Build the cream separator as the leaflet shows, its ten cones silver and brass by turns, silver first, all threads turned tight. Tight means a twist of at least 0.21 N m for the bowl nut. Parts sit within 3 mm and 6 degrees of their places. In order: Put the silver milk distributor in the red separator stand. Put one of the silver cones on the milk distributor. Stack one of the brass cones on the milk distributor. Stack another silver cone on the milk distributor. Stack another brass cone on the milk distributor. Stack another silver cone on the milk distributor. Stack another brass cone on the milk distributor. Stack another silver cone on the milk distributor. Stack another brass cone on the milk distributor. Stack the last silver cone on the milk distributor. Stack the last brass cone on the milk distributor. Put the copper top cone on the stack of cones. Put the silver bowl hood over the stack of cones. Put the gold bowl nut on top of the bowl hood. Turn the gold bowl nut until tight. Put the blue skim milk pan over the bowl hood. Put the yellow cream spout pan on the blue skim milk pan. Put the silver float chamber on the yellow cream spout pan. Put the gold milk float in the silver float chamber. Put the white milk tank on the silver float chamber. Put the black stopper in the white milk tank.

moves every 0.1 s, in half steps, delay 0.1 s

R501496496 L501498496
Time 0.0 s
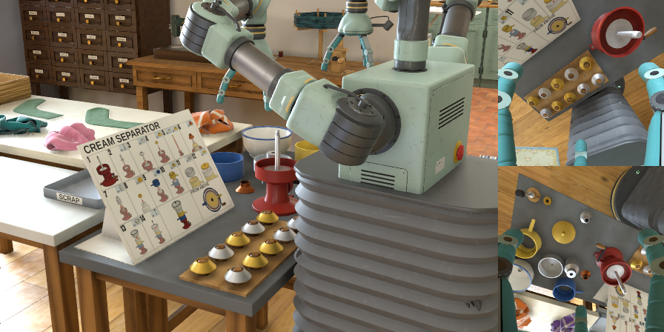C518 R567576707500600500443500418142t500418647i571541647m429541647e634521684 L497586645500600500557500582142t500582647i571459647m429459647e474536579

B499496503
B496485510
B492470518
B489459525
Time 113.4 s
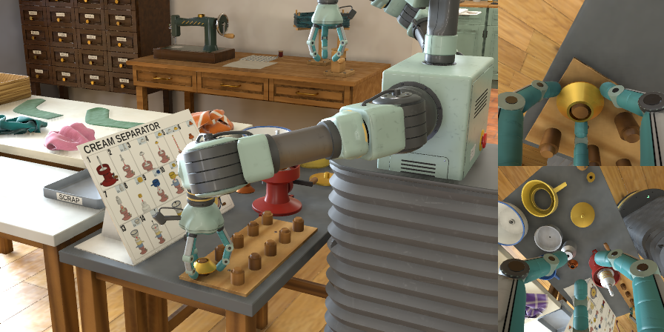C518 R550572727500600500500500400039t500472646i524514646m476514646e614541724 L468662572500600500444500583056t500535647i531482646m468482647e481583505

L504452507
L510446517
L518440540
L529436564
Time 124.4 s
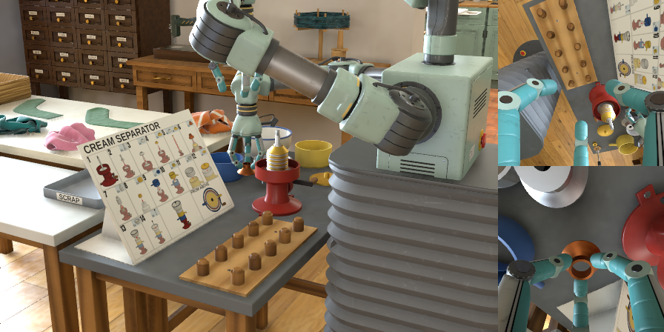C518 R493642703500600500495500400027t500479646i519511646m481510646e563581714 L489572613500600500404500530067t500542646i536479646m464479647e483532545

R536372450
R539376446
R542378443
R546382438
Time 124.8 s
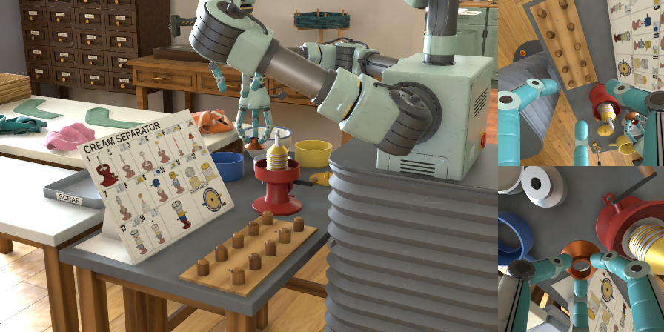C518 R499620694500600500495500400026t500479646i519511646m481510645e566569716 L489572613500600500404500530067t500542646i536479646m464479647e483532546

R549386434
R550396430
R550410430
R546438438
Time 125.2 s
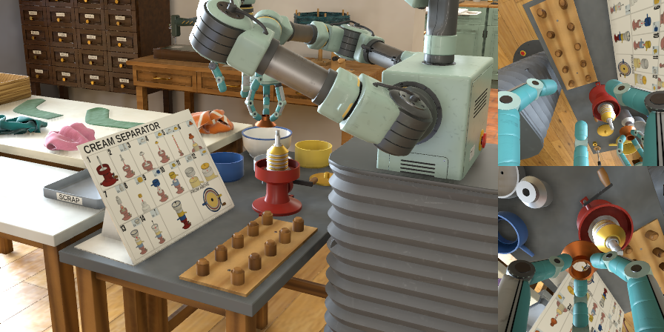C518 R507602682500600500495500400026t500479646i519511646m481510645e568558715 L489572613500600500404500530067t500542646i536479646m464479647e483532546

R539466446
R529500460e492514498 L502498499
R520528472
R512558485
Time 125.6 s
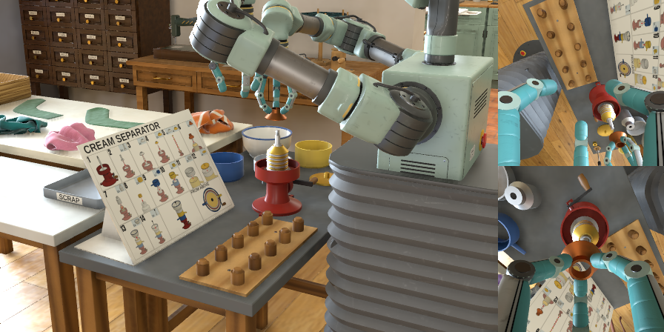C518 R512600675500600500495500400026t500479646i519511646m481510645e568558715 L489572613500600500404500530067t500542646i536479646m464479647e483533546

R508572492
R505568497
R502552499
R502530499
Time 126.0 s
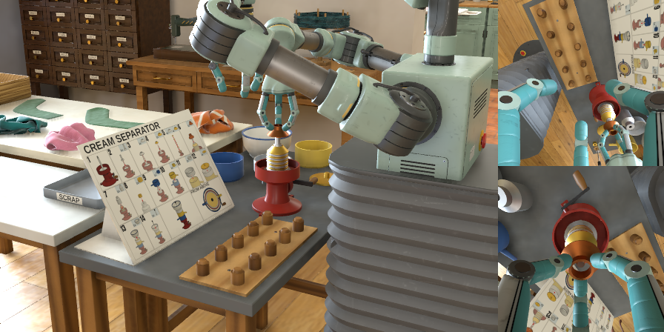C518 R513612674500600500495500400026t500479646i519511646m481510645e567566716 L489572613500600500404500530067t500542646i536479646m464479647e483533546

hold
hold
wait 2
R501500498
R499502498m509497497
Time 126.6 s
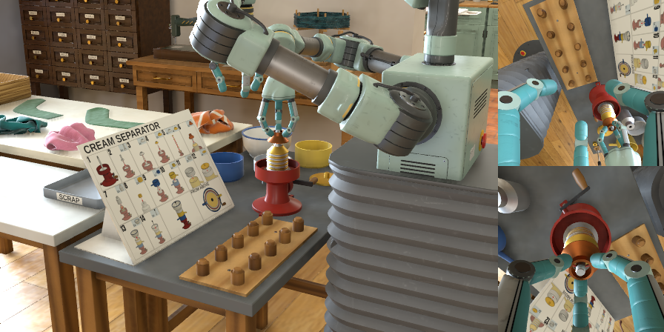C518 R513614674500600500495500400026t500479646i519511646m481510645e568568716 L489572613500600500404500530067t500542646i536479646m464479647e483533546

R499506498
R498510499
R500518500
R502522499
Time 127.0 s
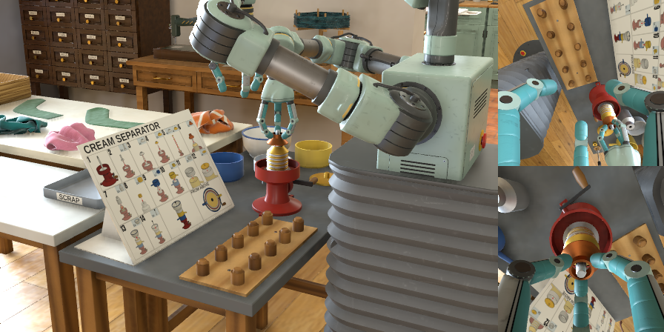C518 R513616674500600500495500400026t500479646i519511646m482511646e567569716 L489572613500600500404500530067t500542646i536479646m464479647e483533546

R502522499
R502518499
R502512499
hold
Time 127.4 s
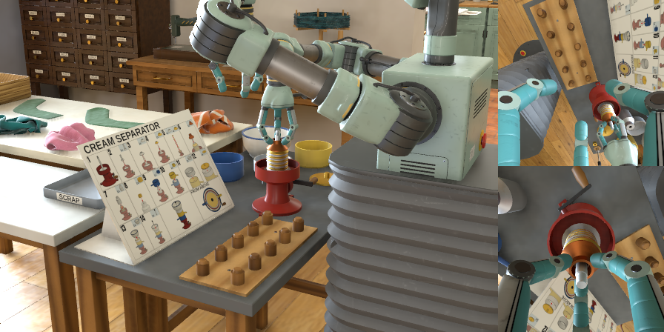C518 R513620674500600500495500400026t500479646i519511646m482511646e567572717 L489572613500600500404500530067t500542646i536479646m464479647e483533546

hold
Ri490494495m508495496
hold
hold
hold
